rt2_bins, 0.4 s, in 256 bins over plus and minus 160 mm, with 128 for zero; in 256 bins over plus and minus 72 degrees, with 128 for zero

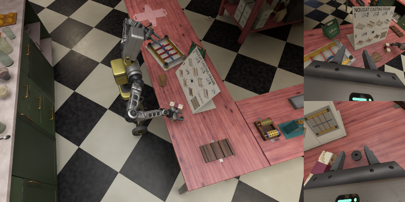R 352 -501 993, 78 -13 -61, -17 -99 0, 58. L 342 161 1283, 69 -49 -53, -57 -82 0, 52. Base. Camera -45 -1134 2547, 11 48 -87, 96 -28 -3

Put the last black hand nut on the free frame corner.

0 133 127 103 128 128 128 121 128 128 128 128 128 128 135 128 128 128
